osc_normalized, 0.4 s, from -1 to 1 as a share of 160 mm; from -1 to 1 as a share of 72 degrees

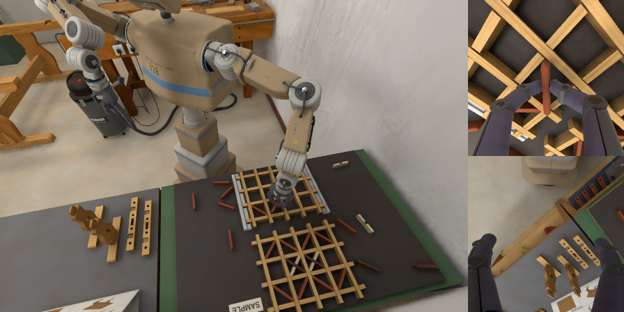R 345 -24 338, 0 0 -100, 0 100 0, 126, tips 0 -74 146, 0 74 147. L 212 613 63, -1 -6 -100, 1 100 -6, 3, tips 0 10 145, 0 -9 145. Base. Camera 609 697 881, -50 -36 -79, -54 84 -4

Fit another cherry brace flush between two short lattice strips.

[-0.002, -0.003, 0.000, 0.000, 0.000, 0.000, -1.00, 0.000, 0.000, 0.000, 0.000, 0.000, 0.000, -0.002, -0.003, -0.041, -0.001, -0.011, 0.000, 1.00, 0.000, 0.000, 0.000, 0.000, 0.000, 0.000, 0.000, 0.000, 0.000]
